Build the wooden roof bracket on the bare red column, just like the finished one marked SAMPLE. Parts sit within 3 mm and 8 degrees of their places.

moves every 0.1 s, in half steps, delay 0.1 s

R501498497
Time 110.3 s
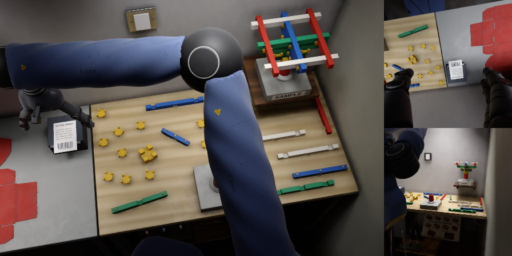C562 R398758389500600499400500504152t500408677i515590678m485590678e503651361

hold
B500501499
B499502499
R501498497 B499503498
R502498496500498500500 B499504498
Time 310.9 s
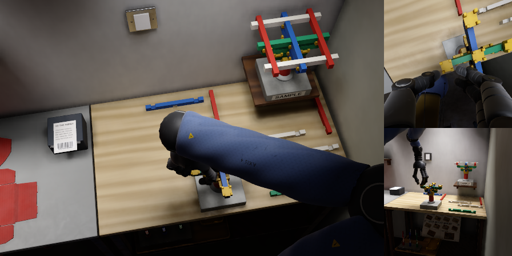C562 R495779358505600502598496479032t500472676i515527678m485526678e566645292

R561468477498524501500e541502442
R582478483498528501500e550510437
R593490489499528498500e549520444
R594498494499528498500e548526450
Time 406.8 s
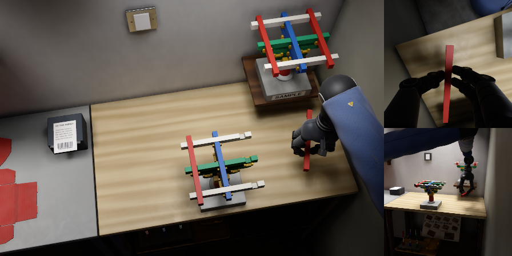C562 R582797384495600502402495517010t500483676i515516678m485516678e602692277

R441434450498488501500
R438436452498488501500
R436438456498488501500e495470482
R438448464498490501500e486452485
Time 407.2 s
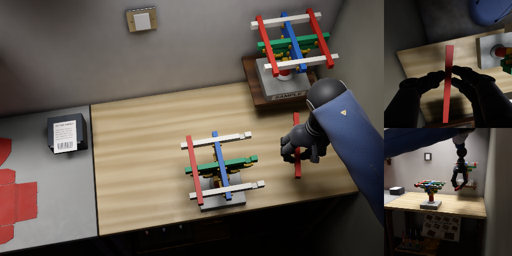C562 R571785375495600501401494509010t500483676i515516678m485516678e603687269

R444456472498492501500e478438488
R456468481498494501500e477442494
R469478485498496501500e481456496
R485488491498498501500e489478498
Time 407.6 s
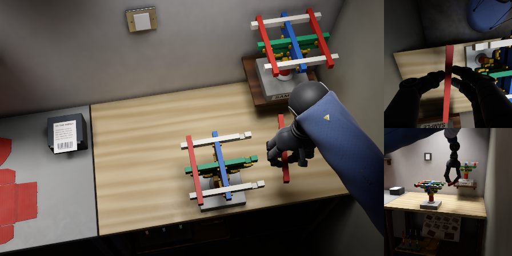C562 R559774367495600500400495502010t500483676i515516678m485516678e599675265

hold
R497496499
hold
hold
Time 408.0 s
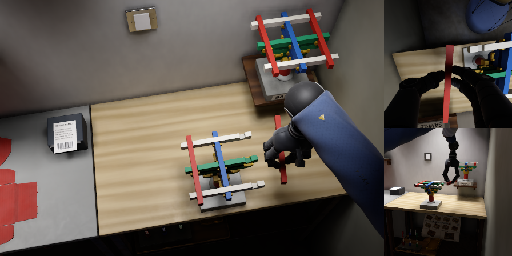C562 R557773366494600499400494501010t500483676i515516678m485516678e597672265

hold
hold
R497496499
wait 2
R496496498
hold
R490494495500498500500
R477490491
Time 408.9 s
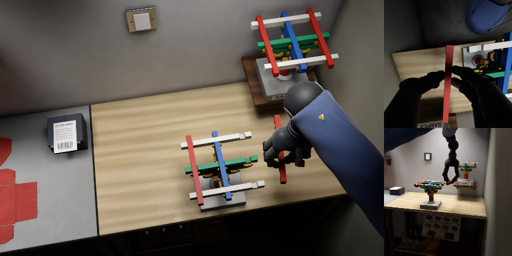C562 R557773366494600499400494501010t500483676i515516678m485516678e597671265

R462484486500496500500
R449480483500494500500e486470500
R440484482500492500500e478458500
R435492480500490500500e482472505
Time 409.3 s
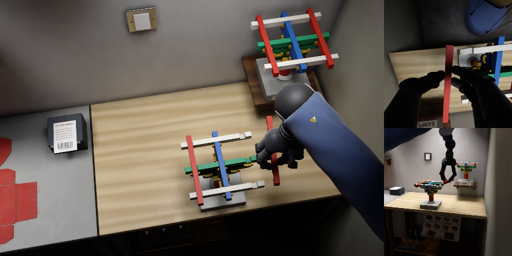C562 R550771364494600499400494498010t500483676i515516678m485516678e596668265

R441502483500488500500
R454508487500488500500
R468508492498488501500
R480506494499488503500
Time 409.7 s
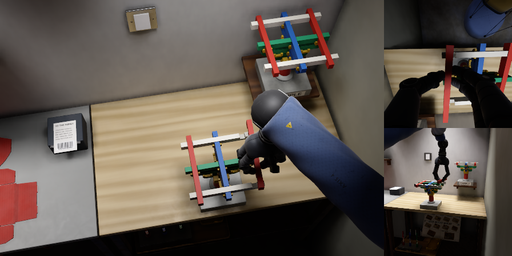C562 R538771361495600498401495490010t500483676i515516678m485516678e592664267

R486500497501490502500
R493498497
R496496498
hold
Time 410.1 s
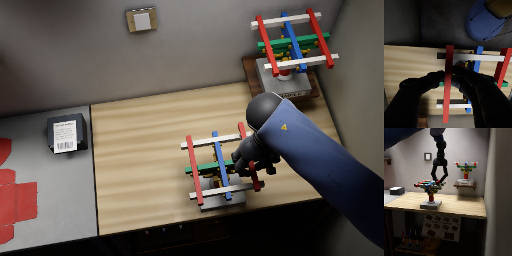C562 R535772360494600498402494483010t500483676i515516678m485516678e592664268

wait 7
R499498498
hold
hold
R497496499
hold
hold
hold
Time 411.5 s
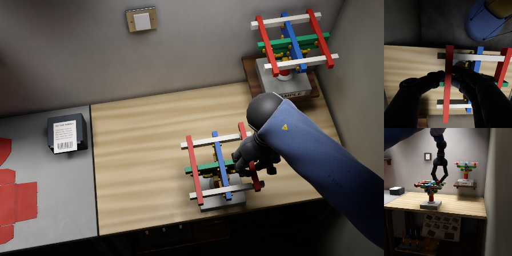C562 R535772360494600498402494483010t500483676i515516678m485516678e592664268

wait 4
R498500497
R498504497503500501500
R499508496506500501500
R499508496507502500500
R497508495506502501500
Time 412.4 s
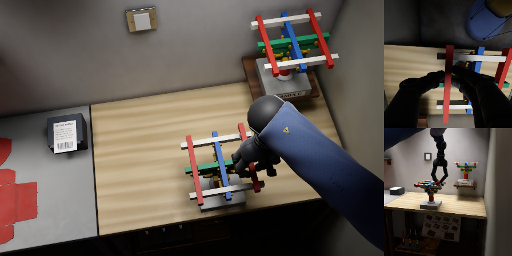C562 R536774360494600500402494483010t500483676i515516678m485516678e594665267

R496508498
R497508499
R497506499
R498506497
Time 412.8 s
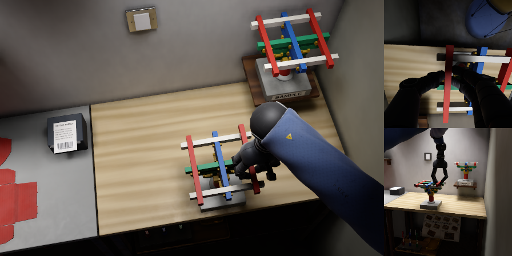C562 R536776360493600502402494484010t500483676i515516678m485516678e595668265

R498506497e501502502
R499508498
R497506499
R497508499
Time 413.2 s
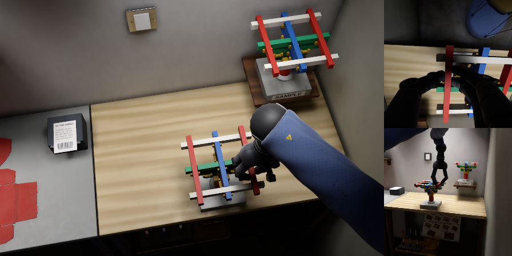C562 R536778360493600502402493484010t500483676i515516678m485516678e595668266

R497506499
R497504499t500511496m500490496
hold
hold
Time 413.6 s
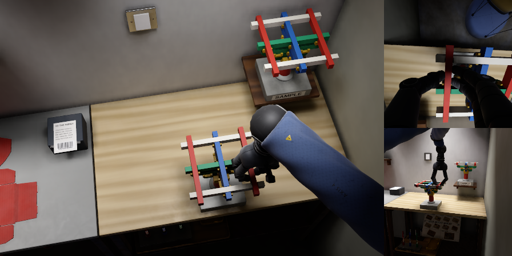C562 R536780360493600502402493484010t500483676i515516678m485516678e596669266

hold
hold
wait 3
R498496497
hold
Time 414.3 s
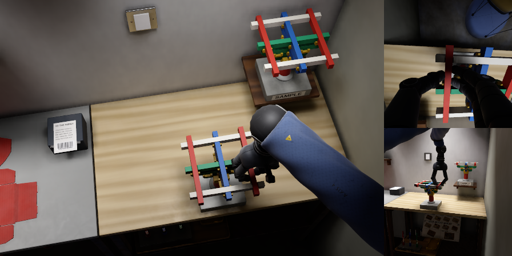C562 R536780360493600502402493484010t500483677i515516678m485516678e596669266

hold
hold
R499498498t500506498i500495498m500495498
Rt500499500i500499500m500499500
Rt500498500i500502500m500502500
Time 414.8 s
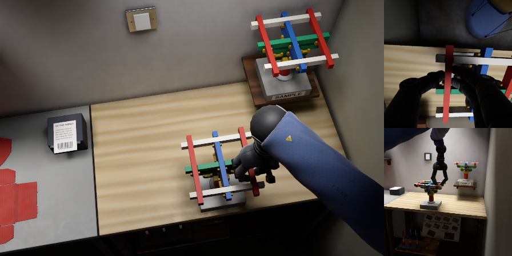C562 R536780359493600502402493484010t500483677i515516678m485516678e596669266

Rt500497500i500503500m500503500
Rt500497500i500504500m500504500
Rt500495500i500506500m500506500
Rm500504500
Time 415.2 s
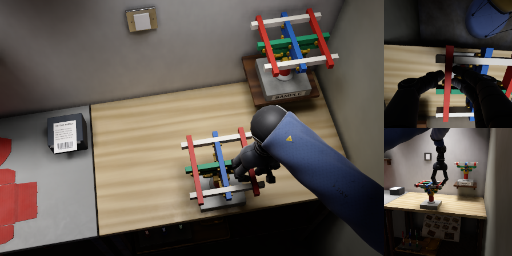C562 R536780359493600502402493484016t500480677i515518678m485519678e596669266

Ri500503500
hold
hold
R497488499
R497474499
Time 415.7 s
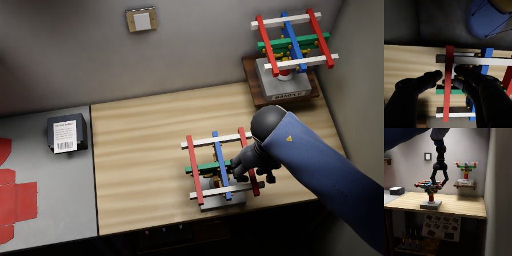C562 R536780359493600502402493484024t500476677i515523678m485523678e596669266

R496472498
R496482498
hold
hold
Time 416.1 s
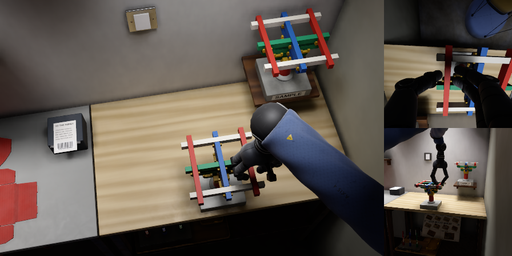C562 R536776359493600502402494484024t500476677i515523678m485523678e595667265

hold
R479472490499500498500t500492500i500508500m500508500
R461448480499500496500t500484500i500516500m500516500e482468498
R453436476499500496500t500476500i500523500m500524500e477460494
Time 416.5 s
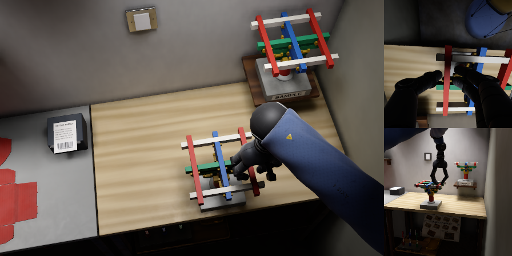C562 R535774359493600502401494484027t500475677i515524678m485524678e595666265

R455438472498500497500t500473500i500527500m500527500e480464494
R458438472498500497500t500472500i500528500m500528500e481466493
R459440474498500497500t500476499i500529499m500528499e480466494
R460440478498500497500t500480499i500520499m500520499e476466496
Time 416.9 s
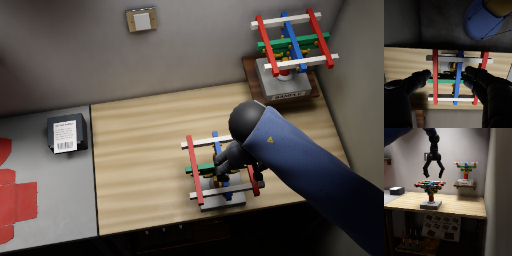C562 R526761353497600502401497484085t500445677i515553679m485553679e590657263

R459444481498500497500e468454492
R467462486498500497500e466452491
R479480490498500497500t500498500e472464494
R490490495
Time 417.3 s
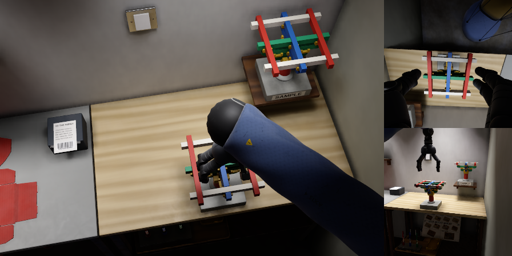C562 R518751350500600501401500484124t500426676i515572678m485572678e583647262

R496496498
Rt500501500
Rt500501500
hold
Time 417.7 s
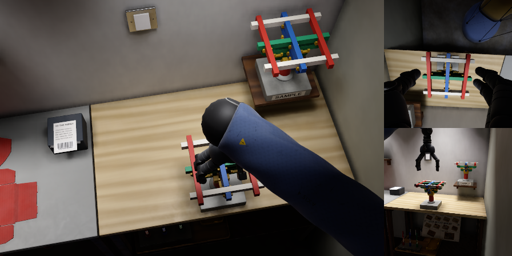C562 R517750349500600500401500484124t500425676i515572678m485572678e581645261

hold
hold
hold
hold
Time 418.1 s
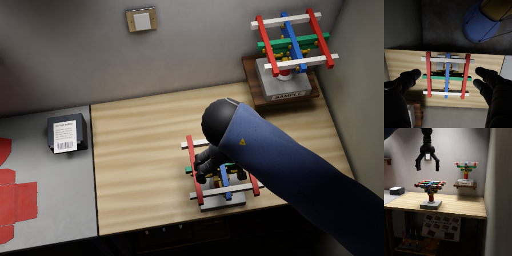C562 R517750349500600500401500484124t500426676i515572678m485572678e581645261

hold
hold
hold
hold
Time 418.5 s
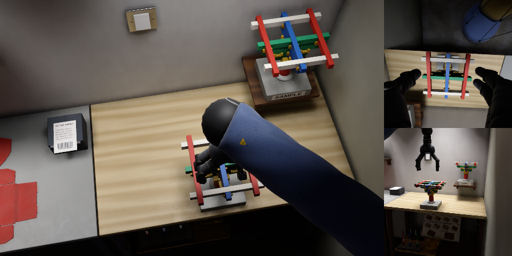C562 R517750349500600500401500484124t500426676i515572678m485572678e581645261

hold
hold
hold
hold
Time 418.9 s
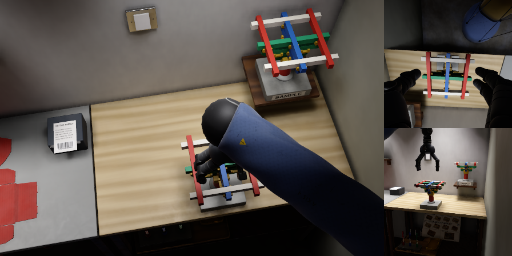C562 R517750349500600500401500484124t500426676i515572678m485572678e581645261

done
